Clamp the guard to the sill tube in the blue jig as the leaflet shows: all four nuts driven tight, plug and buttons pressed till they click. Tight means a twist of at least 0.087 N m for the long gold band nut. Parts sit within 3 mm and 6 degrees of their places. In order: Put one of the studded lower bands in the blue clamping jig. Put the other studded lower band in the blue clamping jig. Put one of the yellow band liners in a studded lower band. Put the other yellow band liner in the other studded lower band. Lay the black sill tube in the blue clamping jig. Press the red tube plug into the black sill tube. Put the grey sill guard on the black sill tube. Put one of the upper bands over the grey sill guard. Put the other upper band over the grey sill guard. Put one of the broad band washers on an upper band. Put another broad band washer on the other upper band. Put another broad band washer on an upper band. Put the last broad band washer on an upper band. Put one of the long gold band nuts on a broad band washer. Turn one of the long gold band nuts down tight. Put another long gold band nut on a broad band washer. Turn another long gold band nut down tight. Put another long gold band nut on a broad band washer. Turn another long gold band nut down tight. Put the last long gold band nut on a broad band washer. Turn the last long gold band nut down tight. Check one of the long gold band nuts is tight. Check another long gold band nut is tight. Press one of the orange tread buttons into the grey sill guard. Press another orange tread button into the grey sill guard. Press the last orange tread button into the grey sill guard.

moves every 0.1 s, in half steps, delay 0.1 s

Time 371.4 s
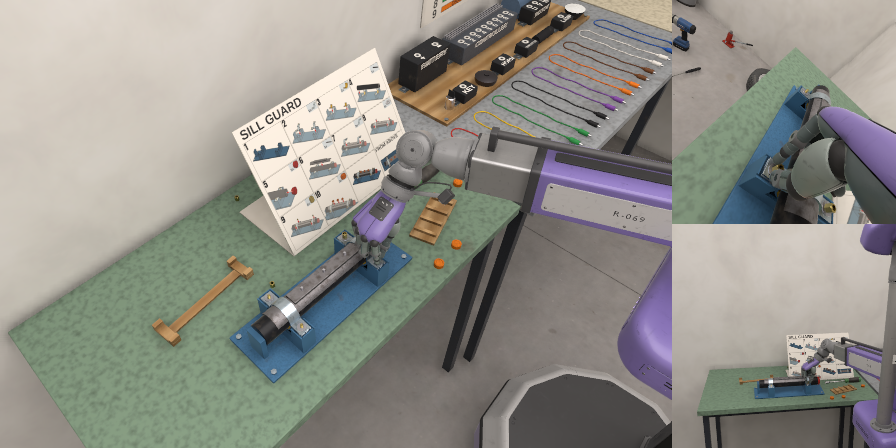C548 R522714412500600500429500429000t514539624i520558622m506536581r492531574l482531564e562662424

Rt504512495
Rt503512495i500492498
Rt500509496i500494498
Rt499502499i499502500
Rt499496499i498507500
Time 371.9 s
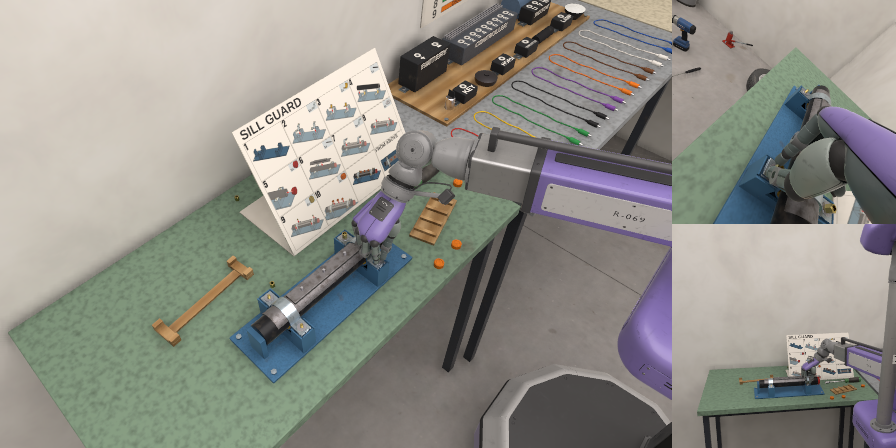C548 R522714412500600500429500429000t518540623i517558622m507536581r492531574l482531564e562662424

hold
hold
Rt499498500
Ri500501500
Rt500501500i500499500
Rt499499500i500496500m500500502r500500501l500500501
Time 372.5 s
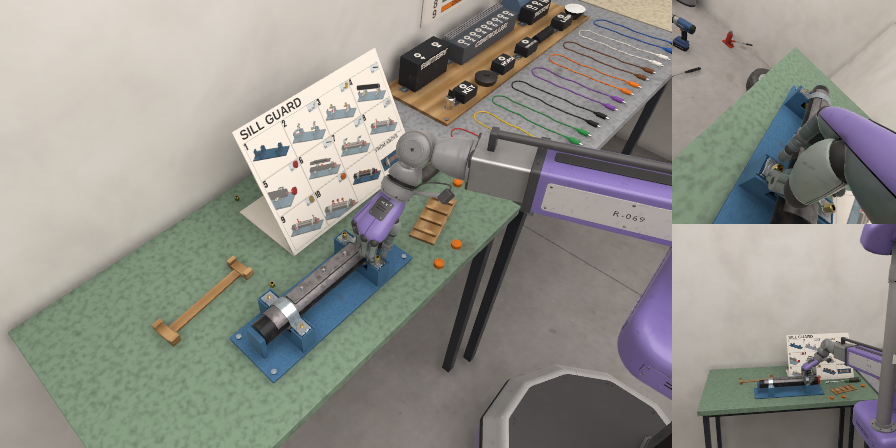C548 R521714412500600500429500429000t517536622i516565622m507535581r492531574l482531564e562662424

Rt498497500m500501503r499500503l500501505
Rl500501506
Ri500497500m500501503
Ri500498500m500500504
R500502502i500500501
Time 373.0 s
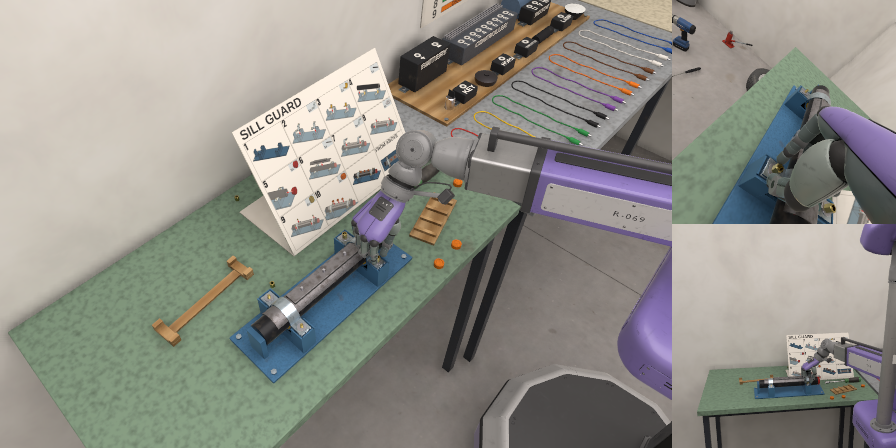C548 R521714412500600500429500429001t515533622i516561622m507536584r491531578l482532569e562662424

R500504502500498500500i500502501
hold
hold
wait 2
Rt500504500i500497500
Rt500506500i501495499
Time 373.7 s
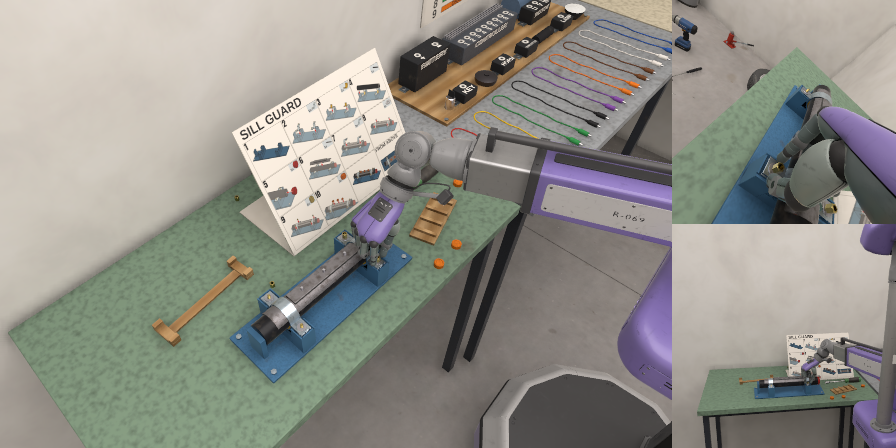C548 R521715412500600500430500429002t515533622i516563622m507536587r491531578l482532570e561663424

hold
Rt500505500i499500500
Rt500504498i500498499m500500499
Rt501508496i501492498m500499496r500499496l501500498
Rt501508496i502490498m500498496l501499496
Ri501491498m500498496r500499496l502499496
Rm500498496r500499496l502499496
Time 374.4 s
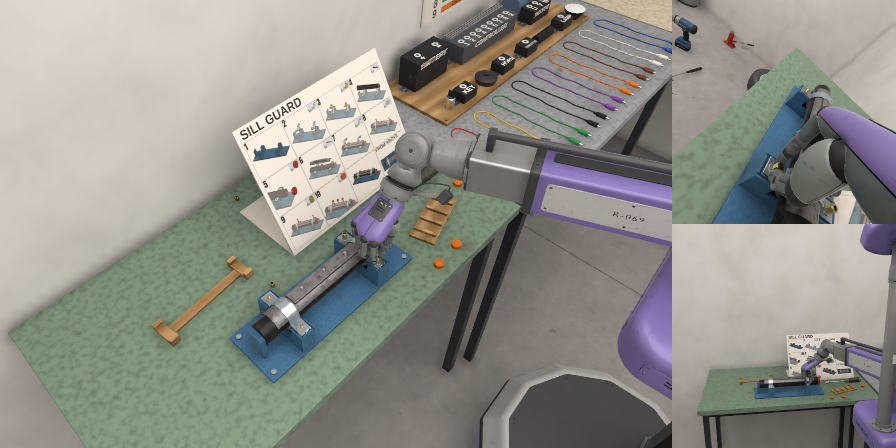C548 R521715412500600500430500429000t515538622i517560622m507535584r491530575l483531567e561663424

Rm500498496r500499496l501500496
Rt501509497i501493498m500498496r500499496l501499496
Rm500499496r500499496l501499496
Rm500499496r500499496l500500496
Rm500499496r500499496
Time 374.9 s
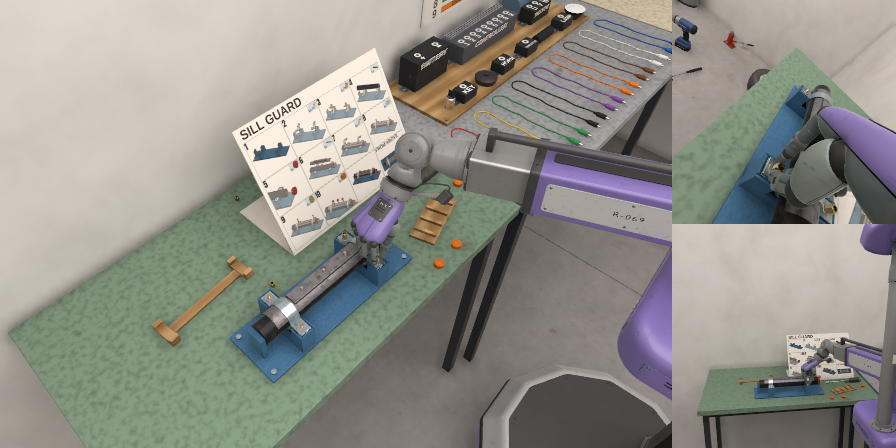C548 R521715412500600500430500429000t515537622i516560622m507533579r492529571l484530561e561663424

Rt500508497m500499496r500499496
Rm500499496r500500496l500501499
hold
Rt501508497m500500497r500500497
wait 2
Rt501506498i501494499m500500502r500500502l500500501
Rt500497500i500503500m500500504r500501504l500500503
Rt499495500i501505500m500501505r500501505l500500504
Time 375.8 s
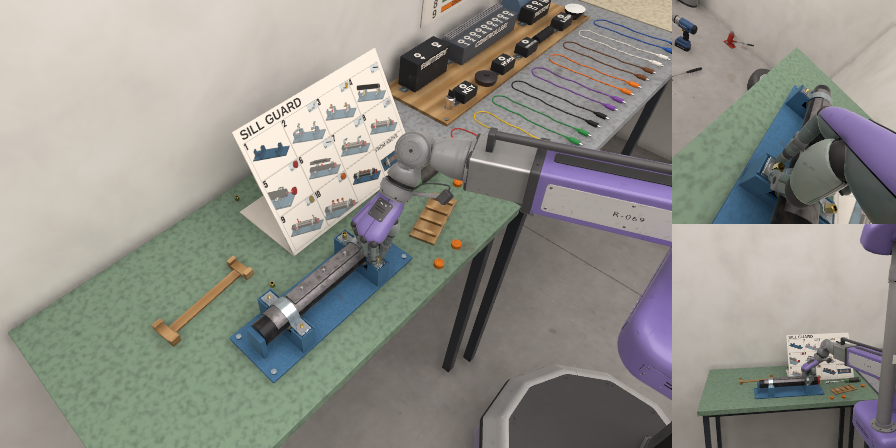C548 R521715412500600500430500429000t515537622i516560622m507532573r492528566l483531557e561663424

Rt496497500i504504500m500501505r500501504
Rt492500500i508500500m500501504r500500503l500500503
Rt489504500i509496499m500501503r500500503
Rt492506500i507494499m500501502l500501502
Rt498507499i502493499m500501502r500501502l500501502
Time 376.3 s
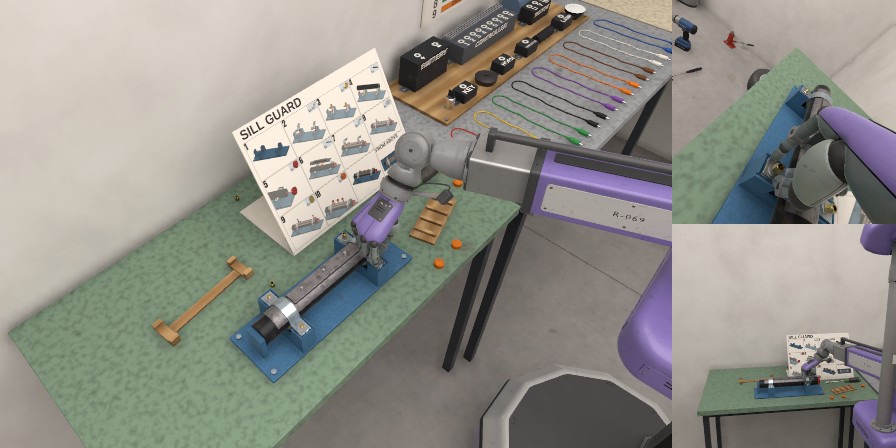C548 R521715412500600500430500429000t506535622i525561622m507533579r492529572l483531562e561663424

Rt504510498i497491498m500500502
Rt508513497i495490497r500501501
Rt508510498i496494498m500500502r500500501l500500501
Rt507508498
hold
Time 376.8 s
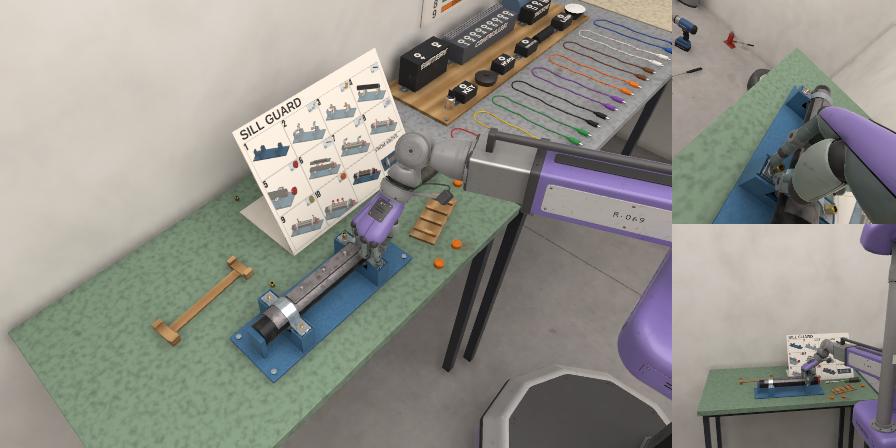C548 R521715412500600500430500429000t510539623i523555621m507535580r492530575l483532564e561663424

Rt506509497i497495498r500500501
Rt507509496m500499502l500500501
Ri496494498
Rt507510496
Rt507510496m499500503
hold
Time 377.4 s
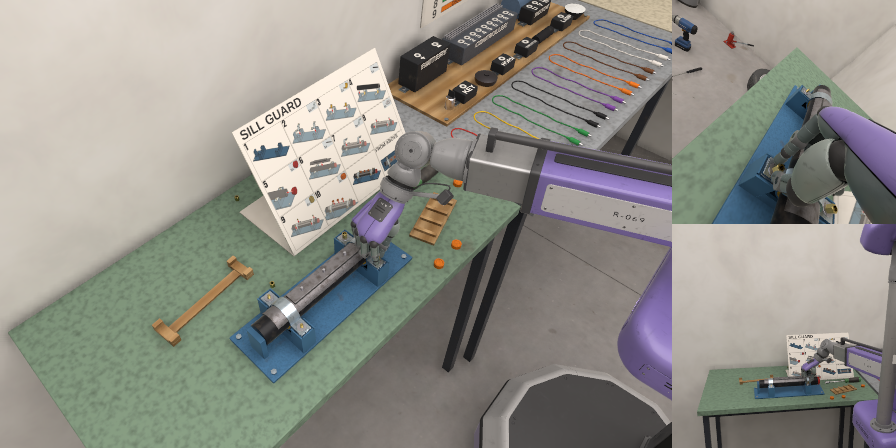C548 R521715412500600500430500429000t512538622i518558622m507535581r492530575l483532565e561663424

Rt503499500i499501500
Rt502496500i498504500
Rt501495500i498505500
Rt498496500i501504500
Rt493499500i506501500
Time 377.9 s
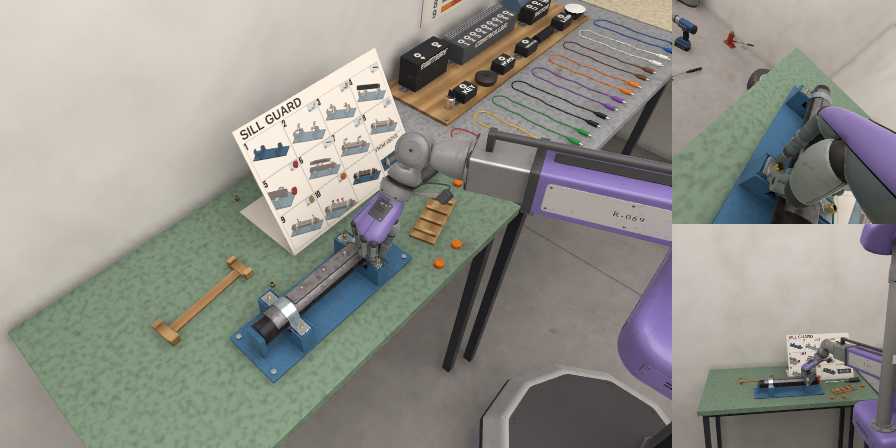C548 R521715412500600500430500429000t516535622i516562622m506535583r492530575l483532565e561663424

Rt489503500i510497500
Rt489506500i510495500
Rt495507500i505494500
Rt502509499i499492499
Rt507513497i495490497
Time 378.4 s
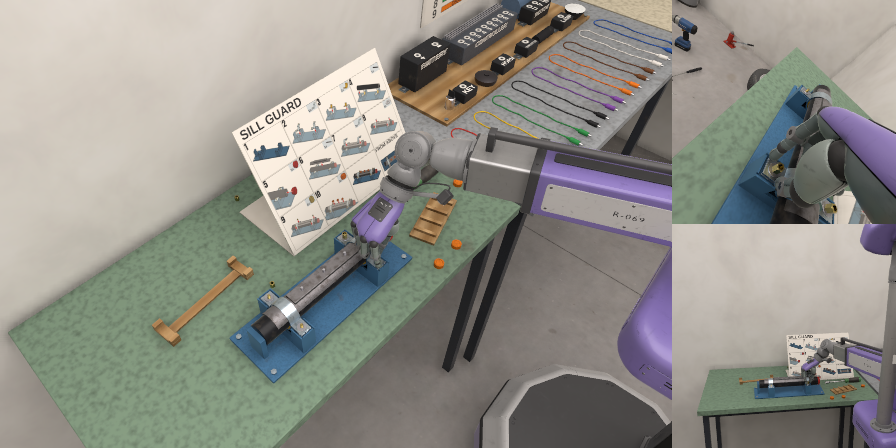C548 R521715412500600500430500429000t504535623i527559622m506536584r492530575l483532565e561663424

Rt508514497i495490497
Rt508510497i497495498
Ri498496499
Rt507509497i498496499
Rt506510496i497496498
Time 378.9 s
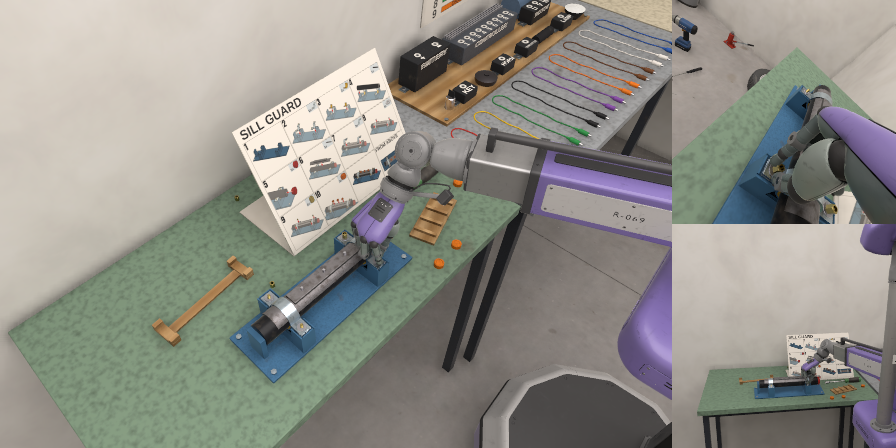C548 R521715412500600500430500429000t510538623i523554621m506536584r492530575l483532565e561663424

Rt506510496
Rt505510495i496495498
Rt505510495
Ri498493498
hold
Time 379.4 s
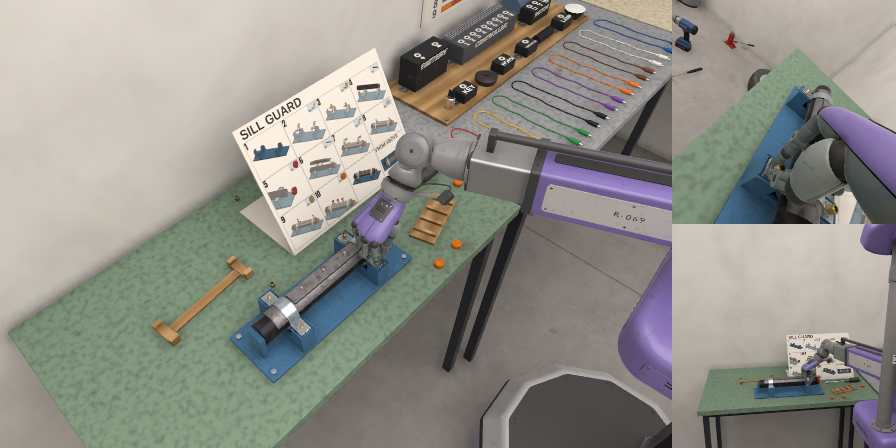C548 R522715412500600500430500429000t517539622i518557621m506535583r492530575l483532565e561663424

Rt498496500i499504500
Rt497493500i499507500
Rt496494500i500507500
Rt493497500i504503500
Rt490501500i509499499
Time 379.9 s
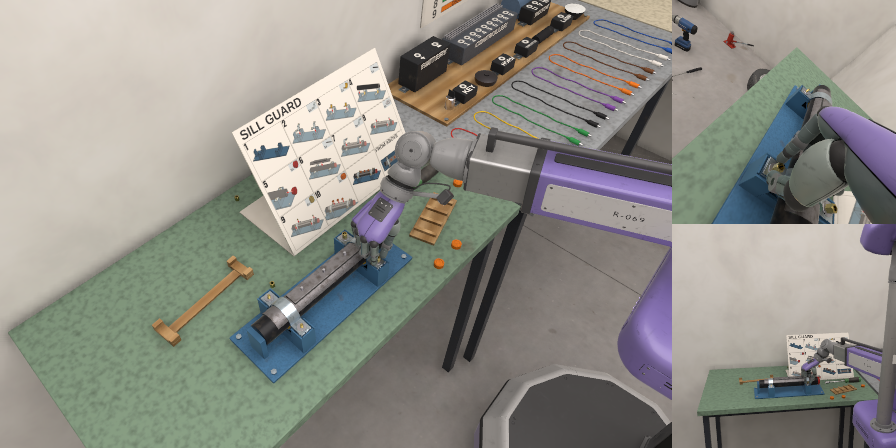C548 R521715412500600500430500429000t516534621i516563622m506535583r492530575l483532565e561663424

Rt488505500i510495500
Rt492507500i507494500
Rt499508500i501493500
Rt506511499i497491498
Rt509513497i495490497
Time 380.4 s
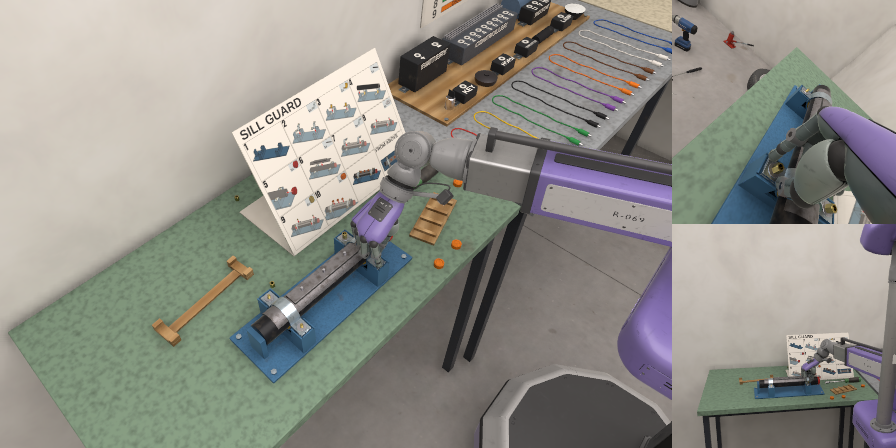C548 R521715412500600500430500429000t504536622i527558622m506536584r492530575l483532565e561663424

Rt509510498i496494498
hold
Rt506509497i497497499
Rt506509496
Rt506510496i497496499
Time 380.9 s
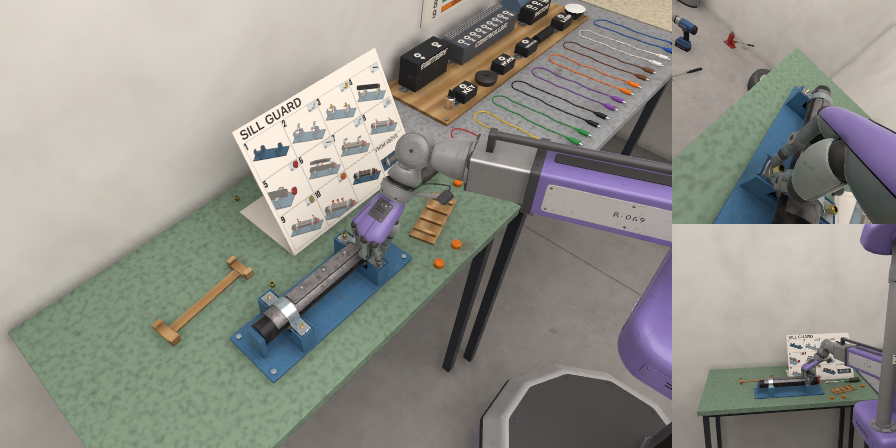C548 R521715412500600500430500429000t511538623i522554621m506536584r492530575l483532565e561663424

Rt506510495i497495498
Ri497494498
Rt505510496
Rt503510496
Rt499498500i499503501
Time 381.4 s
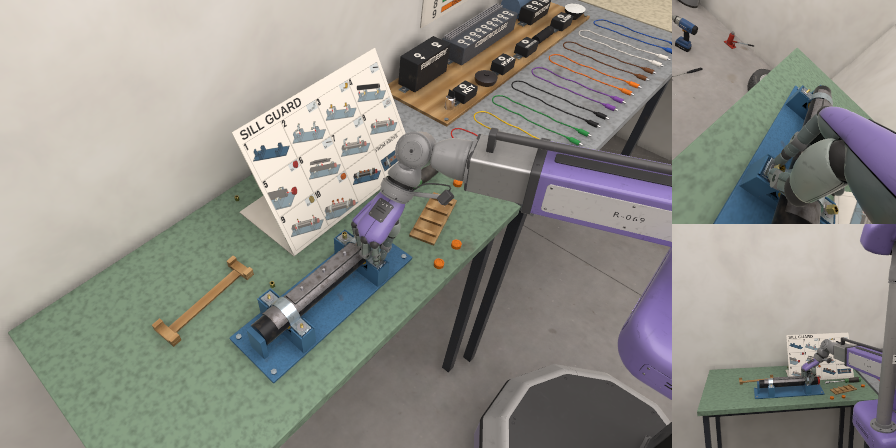C548 R522715412500600500430500429000t517539622i517557621m506535583r492530575l483532565e561663424

Rt498495500i499506501
Rt498494500i499507500
Rt495496500i502504500
Rt491500500i507500500
Rt488504500i510497499
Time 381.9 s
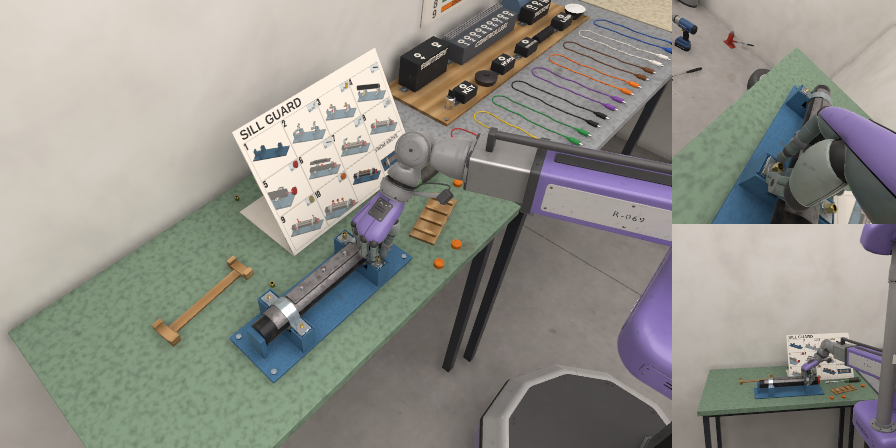C548 R521715412500600500430500429001t516533622i516563622m506535583r492530575l483532565e561663424

Rt490506500i509495500
Rt496507499i503494499
Rt503510498i498492498
Rt508513497i495489497
Rt509510498i496493498
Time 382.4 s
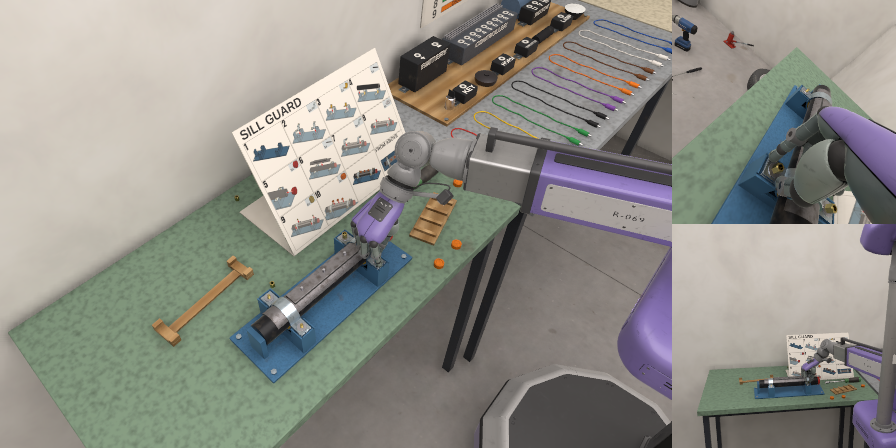C548 R521715412500600500430500429000t505537622i526557621m506536584r492530575l483532565e561663424

hold
Rt506509498
Rt506509497i497495498
Rt507510496
Ri496494498
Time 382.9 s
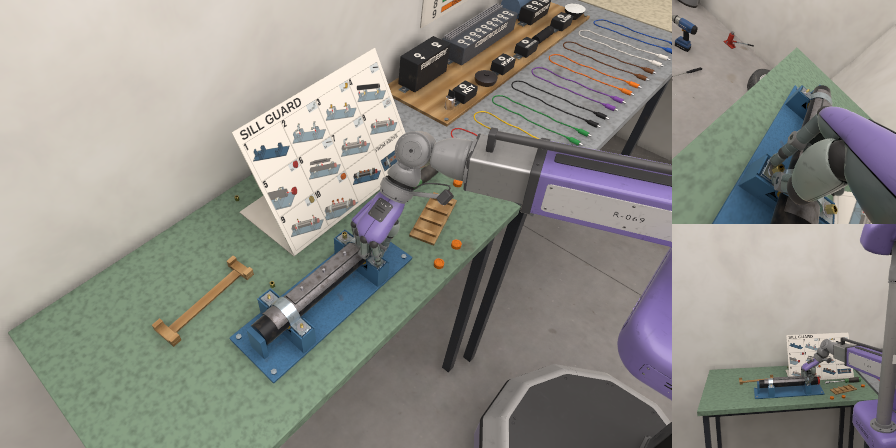C548 R521715412500600500430500429000t511538623i522556621m506536584r492530575l483532565e561663424

Rt507510496
Rt507510496i497492498
hold
Rt503500499i498502500
Rt502497499i499505500
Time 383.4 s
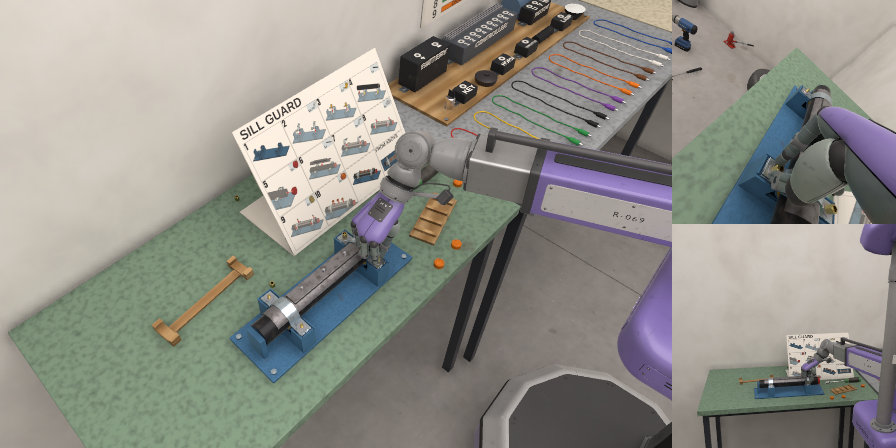C548 R521715412500600500430500429000t514537622i516558621m506535583r492530575l483532565e561663424

Rt501496499i499506500
Rt499496500i501504500
Rt494498500i505502499
Rt490502500i510498499
Rt489506500i510495500
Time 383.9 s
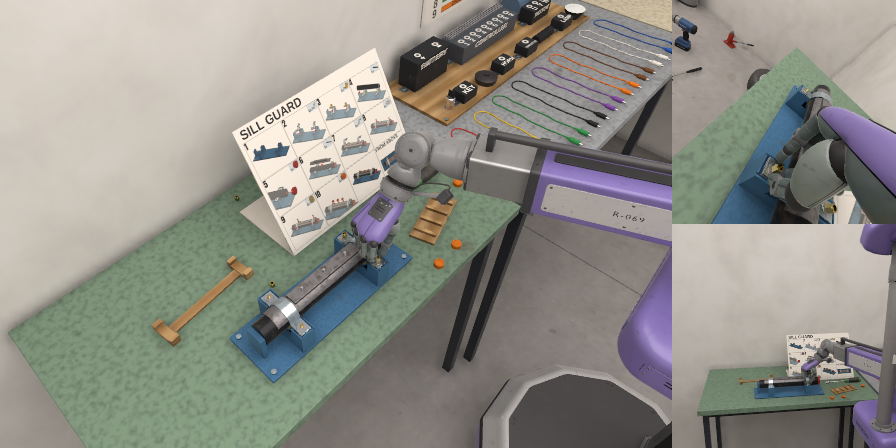C548 R521715412500600500430500429001t512533622i519563622m506535583r492530575l483532565e561663424

Rt493507500i506494500
Rt500508499i500493499
Rt507512498i496490498
Rt509513497i495490497
Rt508510498i496495498
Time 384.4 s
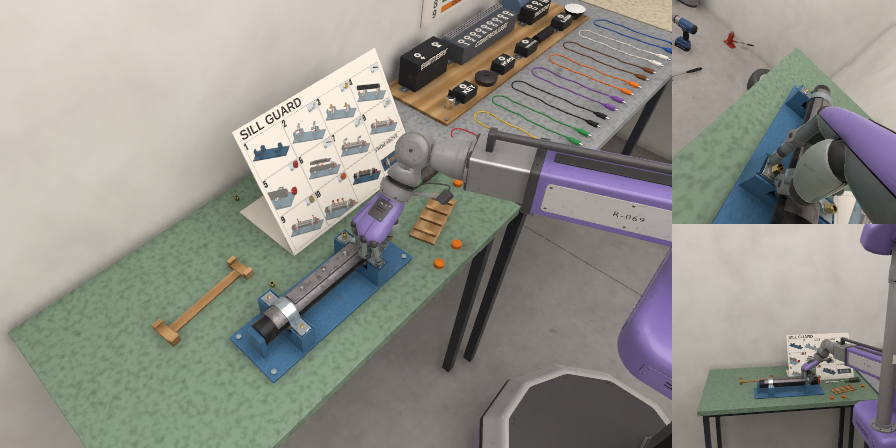C548 R521715412500600500430500429000t507538623i524554621m506536584r492530575l483532565e561663424

Rt507509498
Rt507509497i498496499
Rt507510496i498495498
Rt507510496i497495498
Rt507510496i497494498
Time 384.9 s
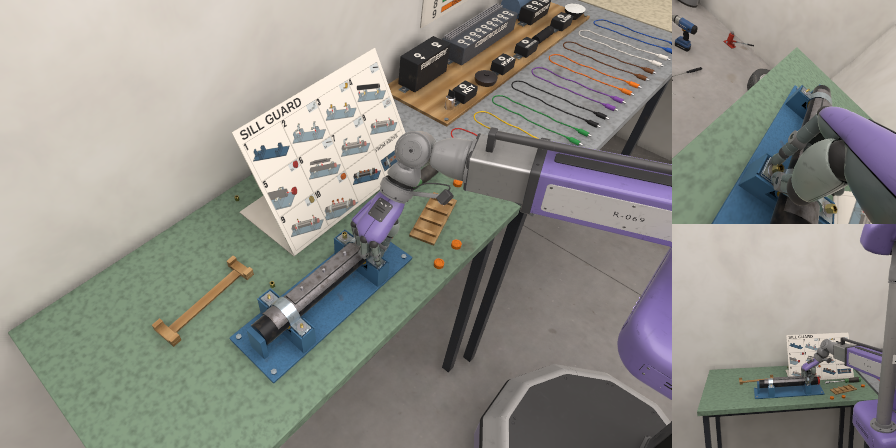C548 R521715412500600500430500429000t511538623i521556621m506536584r492530575l483532565e561663424

Rt507510496i497493498
hold
hold
Rt501498499i499503500
Rt501496499i499506500
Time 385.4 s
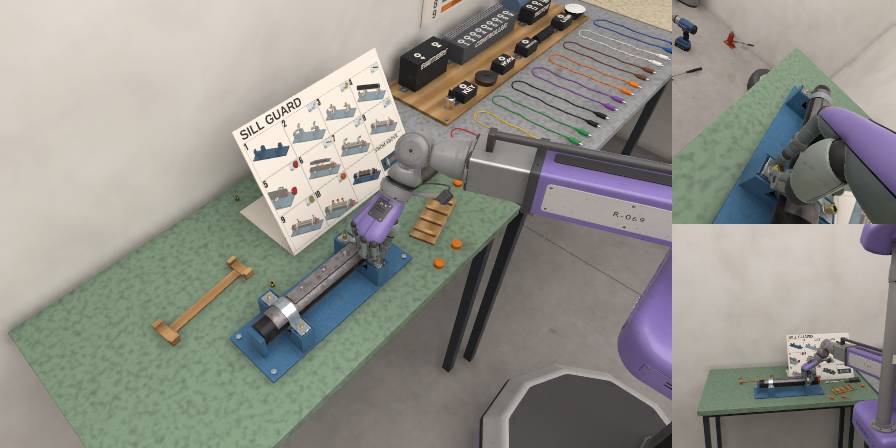C548 R521715412500600500430500429000t515538622i517558621m506535583r492530575l483532565e561663424

Rt500496499
Rt496497500i503503500
Rt491501500i508500500
Rt488504500i510497500
Rt491506500i508494500
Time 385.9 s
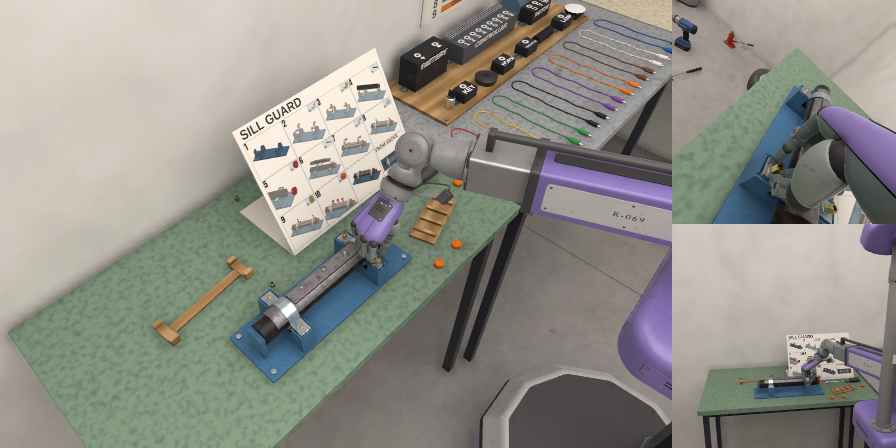C548 R521715412500600500430500429000t510534622i521563622m506535583r492530575l483532565e561663424

Rt498507500i503493500
Rt505510499i498491499
Rt508513497i495490497
Rt509510498i496494498
Ri497496499
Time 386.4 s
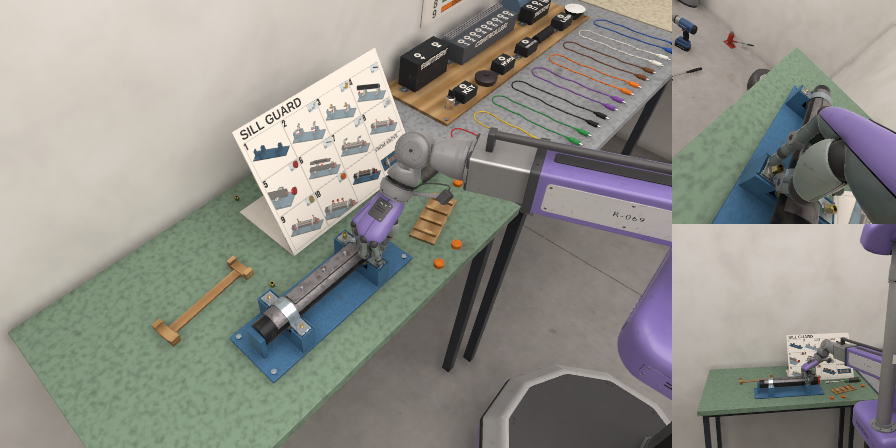C548 R521715412500600500430500429000t508538623i524553621m506536584r492530575l483532565e561663424

hold
Rt506510497i497496499
Rt507510496i497495498
Rt508510495i497495498
Rt508511495i497494498
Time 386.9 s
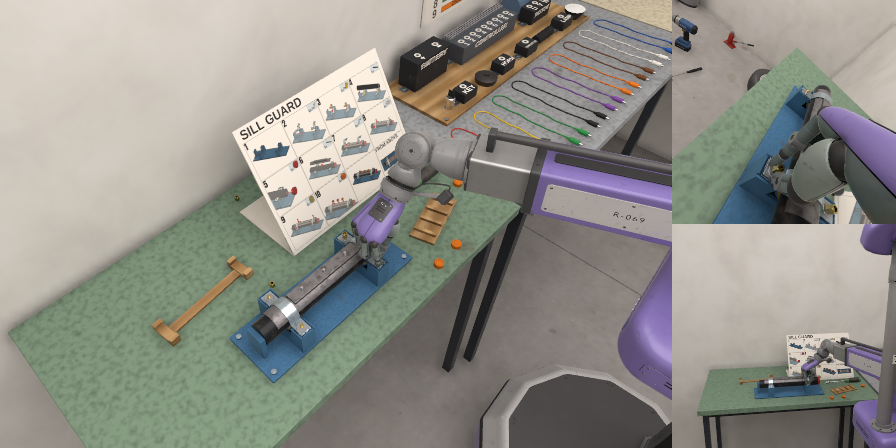C548 R521715412500600500430500429000t511537623i521556621m506536584r492530575l483532565e561663424

hold
hold
Rt501500499i499502500
Rt500497499i498505500
Rt500496499i498506500
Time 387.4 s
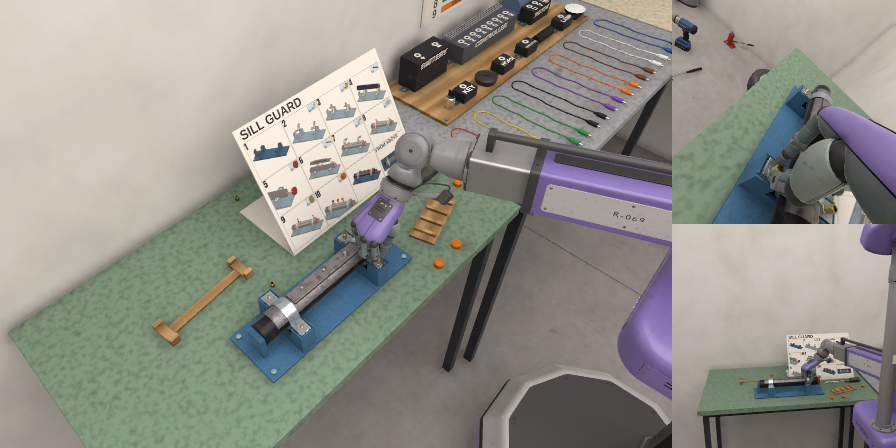C548 R521715412500600500430500429000t516537622i517559622m506535583r492530575l483532565e561663424

Rt497496500i501504500
Rt493499500i506501499
Rt489503500i510497499
Rt490506500i510495500
Rt495507500i505494500
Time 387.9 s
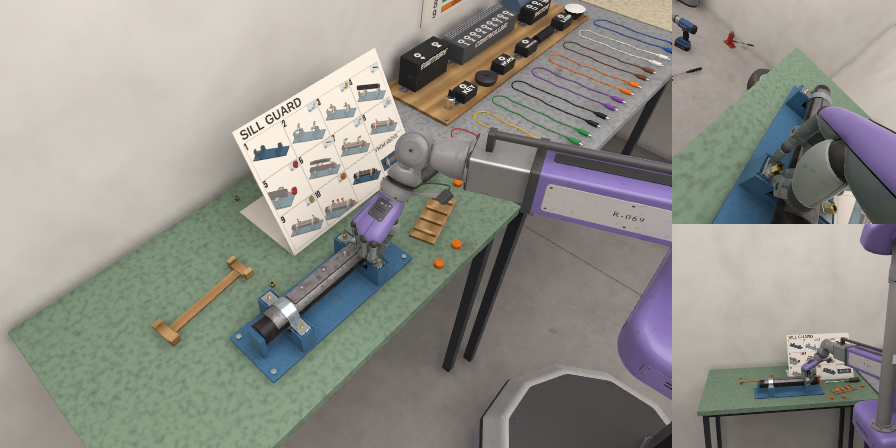C548 R521715412500600500430500429000t507535622i523562622m506535583r492530575l483532565e561663424

Rt502509499i499492499
Rt507512498i495490497
Rt508513497i495491497
Rt508509498i497496498
hold
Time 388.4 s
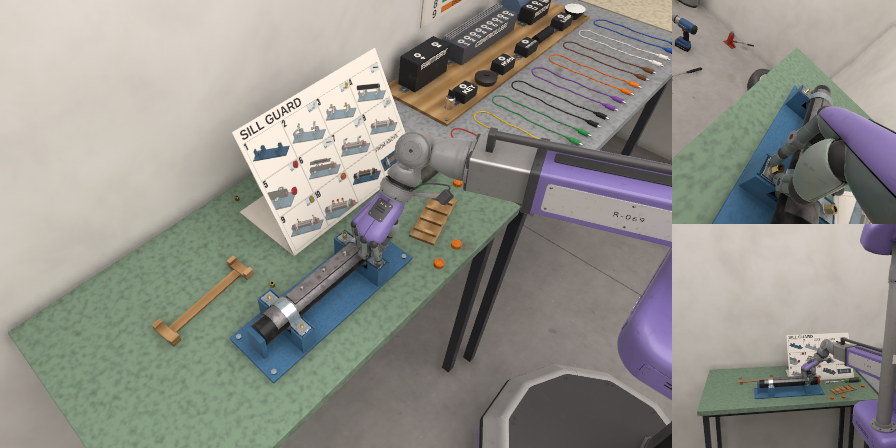C548 R521715412500600500430500429000t508538623i523553621m506537584r492530575l483532565e561663424

Rt507509497i498496499
Rt507510496i497495498
Rt508510496i497494498
Ri497493498
Rt507510496i498493498
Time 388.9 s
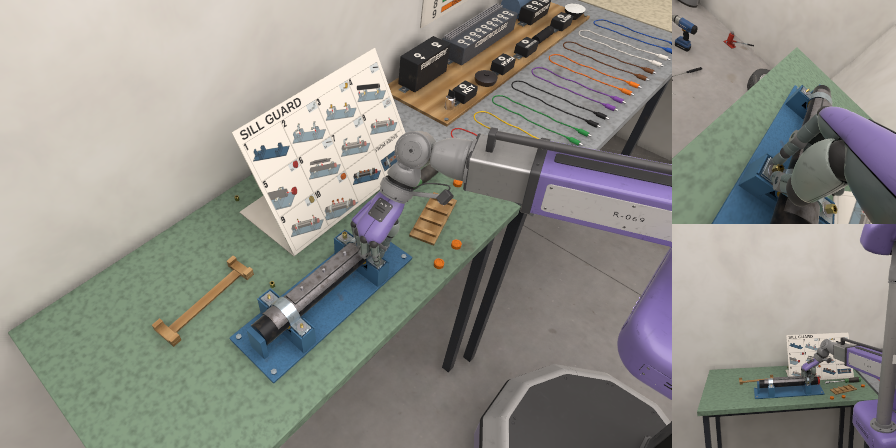C548 R521715412500600500430500429000t513538622i520557621m506536584r492530575l483532565e561663424

hold
Rt505511495
Rt501498499i498504500
Rt501495499i498507500
Rt499496500i499506500
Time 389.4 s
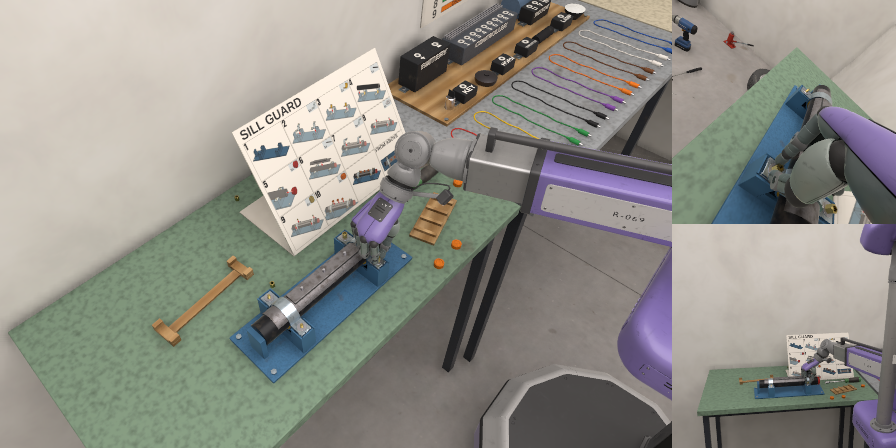C548 R521715412500600500430500429000t516537622i516559622m506535583r492530575l483532565e561663424

Rt495498500i504503500
Rt490502500i509499499
Rt489505500i511496500
Rt492506500i507494500
Rt499508499i501493499
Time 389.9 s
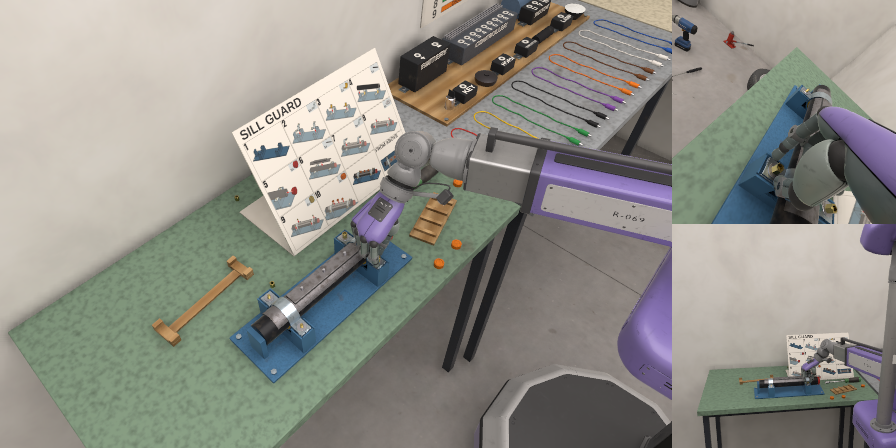C548 R521715412500600500430500429000t506536622i526561622m506535584r492530575l483532565e561663424

Rt505511498i496490498
Rt508513497i495490497
Rt509510498i497494498
Ri498496499
Rt507509497i498496499
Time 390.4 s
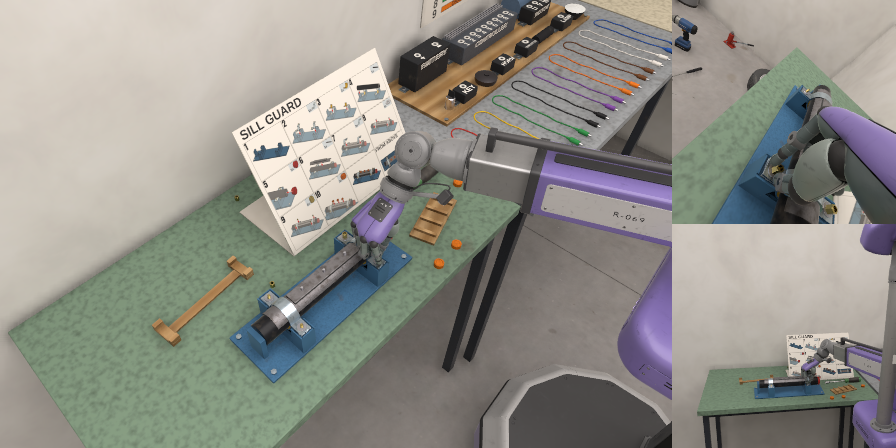C548 R521715412500600500430500429000t509538623i523554621m506536584r492530575l483532565e561663424

Rt507510497i497496499
Rt507510496i497495498
Rt507510496i496495498
Rt507511495
Rt506511495
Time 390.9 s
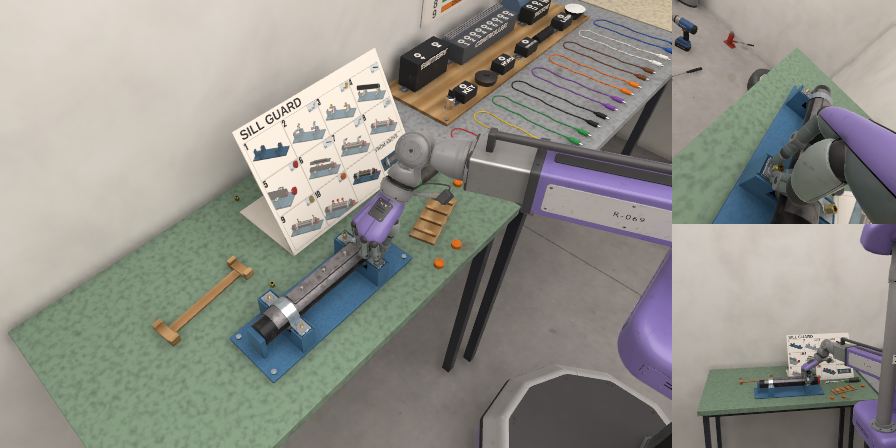C548 R521715412500600500430500429000t513538623i519557622m506535584r492530575l483532565e561663424

hold
Rt501499499i499502500
Rt500496499i498505500
Rt500495500i499506500
Rt497497500i502504500
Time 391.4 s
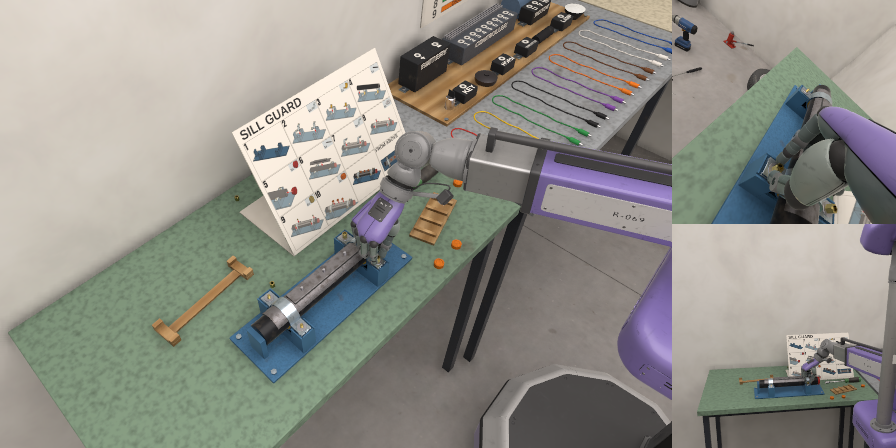C548 R521715412500600500430500429000t516536621i516561622m506535583r492530575l483532565e561663424

Rt492500500i507501500
Rt489504500i510497500
Rt490506500i509495500
Rt496507500i504493500
Rt503509499i498491499
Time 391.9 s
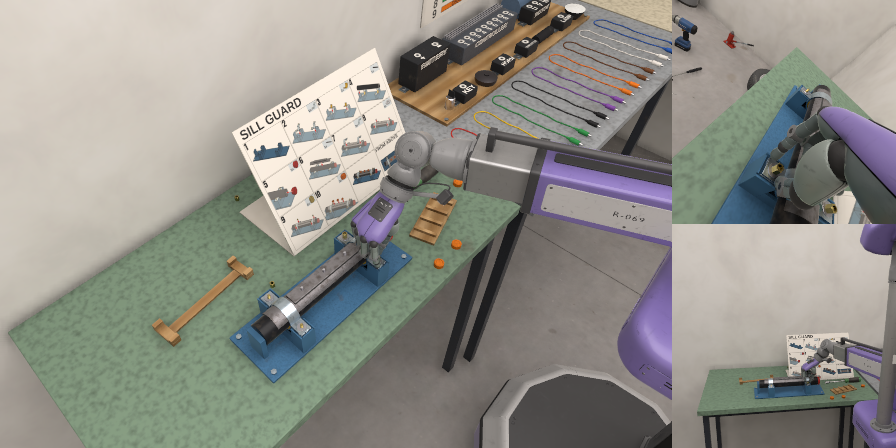C548 R521715412500600500430500429000t505536622i527560622m506535584r492530575l483532565e561663424

Rt508513497i495489497
Rt509511498i495493498
hold
Rt507509498
Rt507510497i498496499
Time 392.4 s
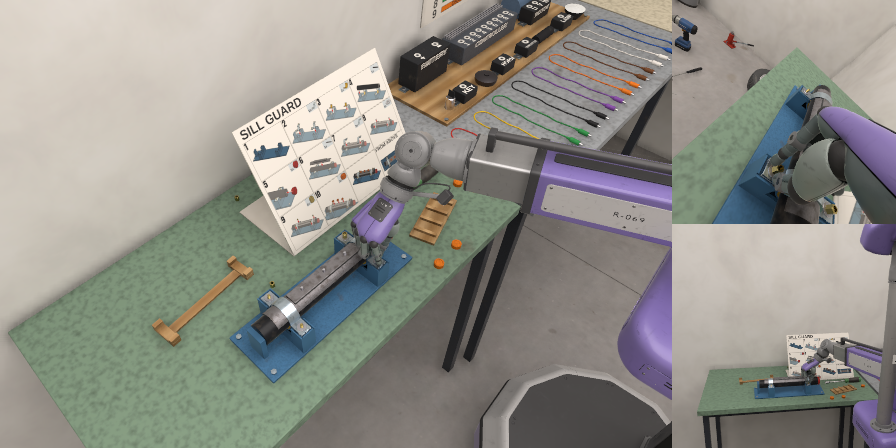C548 R521715412500600500430500429000t509538623i522554621m506536584r492530575l483532565e561663424

Rt507510496i497496498
Rt508510495i497495498
Rt507511495i497494498
Rt506511496
Rt505511496
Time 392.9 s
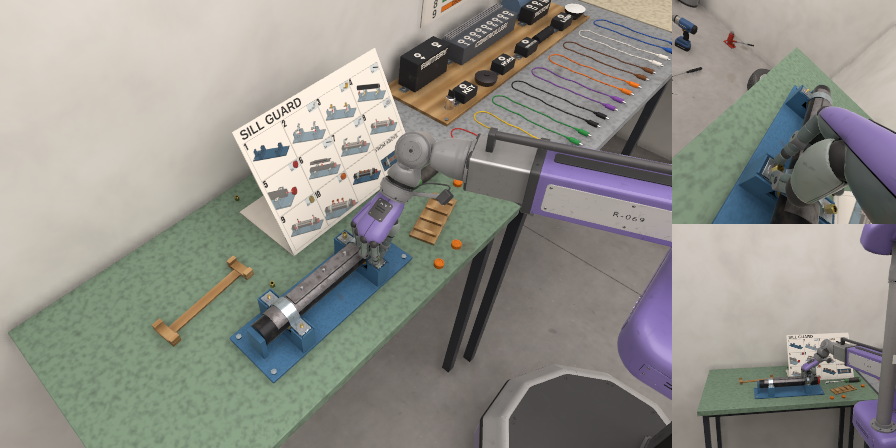C548 R521715412500600500430500429000t514538622i518558622m506535583r492530575l483532565e561663424

Rt502500499i499502500
Rt501497499i498505500
Rt501495499i498506500
Rt499496500i501504500
Rt494499500i505502500
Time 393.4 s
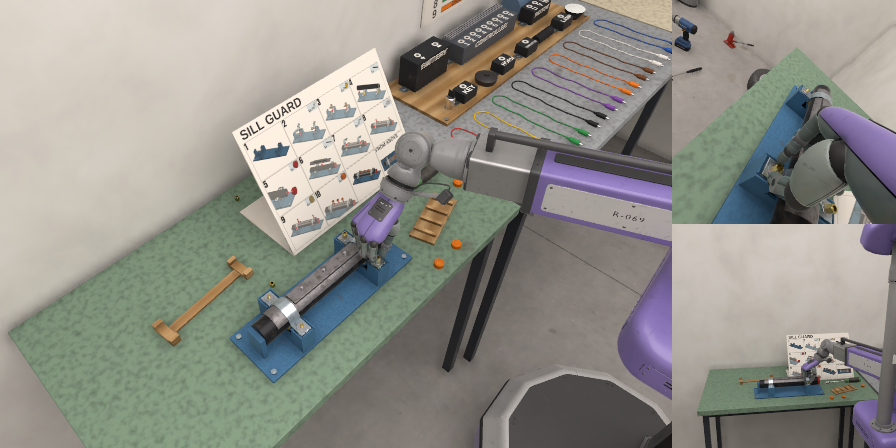C548 R521715412500600500430500429000t516534621i516563622m506535583r492530575l483532565e561663424

Rt490503500i510498500
Rt489506500i510495500
Rt493507500i506494500
Rt500508499i500492499
Rt506511498i495490498
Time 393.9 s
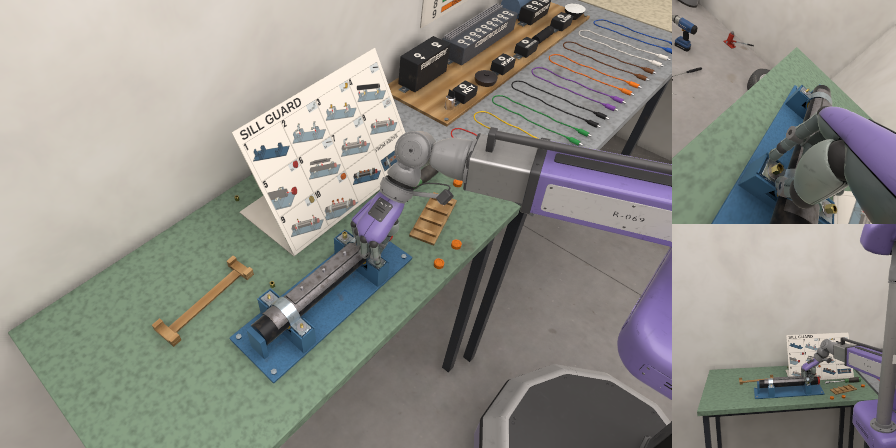C548 R521715412500600500430500429000t504536622i527559622m506536584r492530575l483532565e561663424

Rt509513497i495490497
Rt509510498i497495498
hold
Rt507509497i497496499
hold
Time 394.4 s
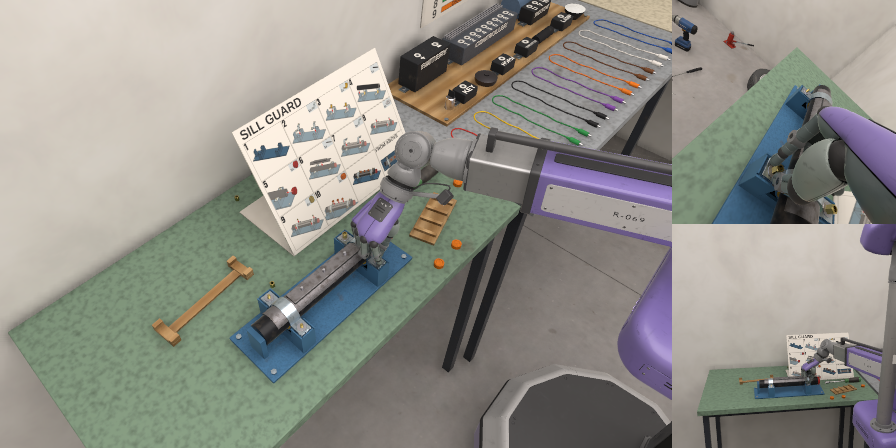C548 R521715412500600500430500429000t510538623i523554621m506536584r492530575l483532565e561663424

Rt506510496i496495498
Rt506510496
Ri497494498
Rt504511495
hold
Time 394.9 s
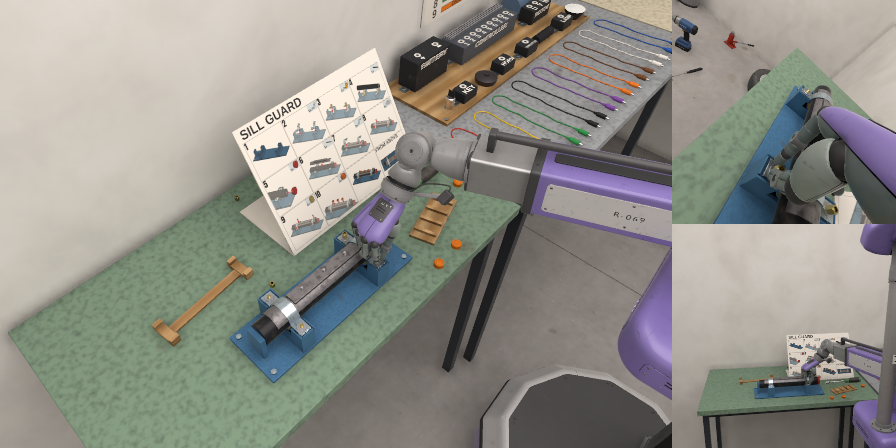C548 R522715412500600500430500429000t517538622i518557621m506535583r492530575l483532565e561663424

Rt499497499i499504500
Rt498494500i499507501
Rt497494500i499507500
Rt494497500i503504500
Rt490501500i508499500
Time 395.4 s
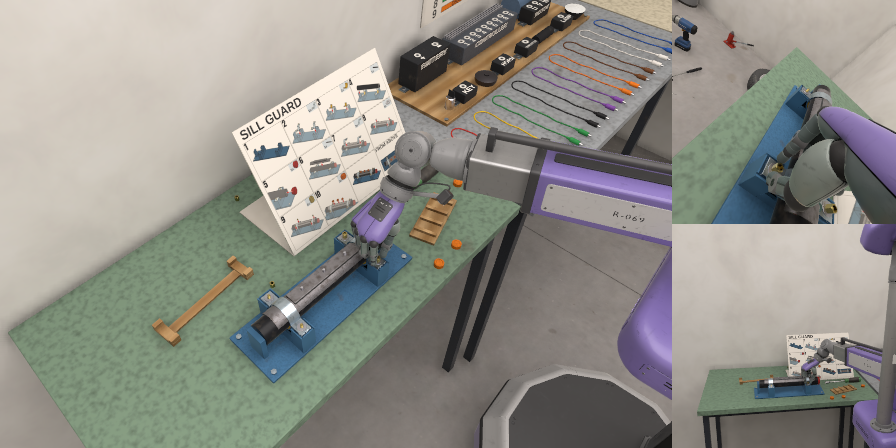C548 R521715412500600500430500429000t516534622i516563622m506535583r492530575l483532565e561663424

Rt488505500i510496500
Rt491507500i508494500
Rt498507499i503493499
Rt505510498i498491498
Rt508513497i495490497
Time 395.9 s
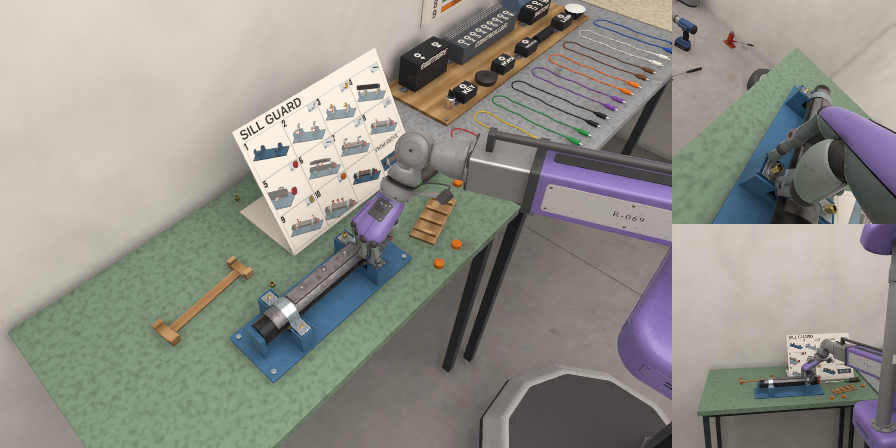C548 R521715412500600500430500429000t506537622i526556621m506536584r492530575l483532565e561663424

Rt509510498i496494498
hold
Ri497496499
Rt506509497
Rt506510496i496495498
